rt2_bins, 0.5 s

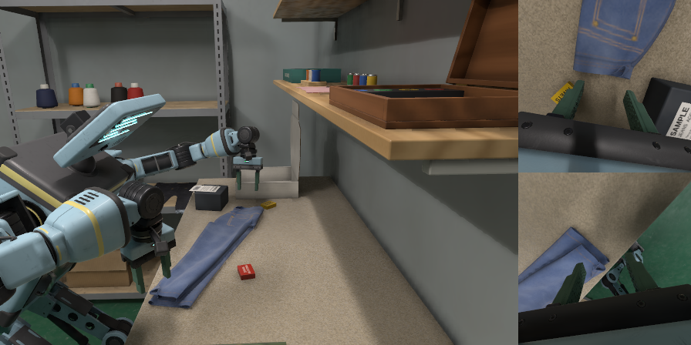R 440 -244 92, -1 13 -99, -59 -80 -10, 59. L 579 429 101, -2 -15 -99, -99 11 0, 60. Base. Camera 756 -986 561, -9 96 -27, 100 9 -1

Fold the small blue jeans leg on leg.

0 131 137 121 125 126 148 121 129 123 124 133 135 195 122 128 128 128
